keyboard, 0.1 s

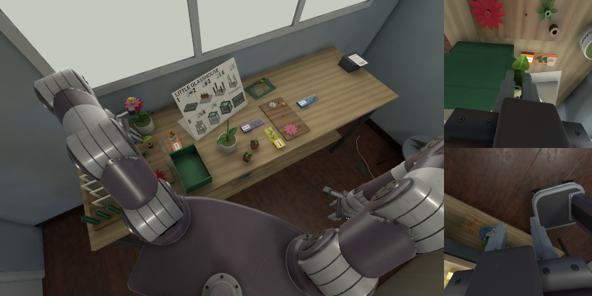R 457 835 178, 0 100 0, -36 0 -93, 40. L -370 732 467, 32 94 12, -34 -1 94, 15. Base. Camera 1795, 0 87 50, 100 0 0

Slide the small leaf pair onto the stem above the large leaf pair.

L> d14 r22 w2 e2 x5
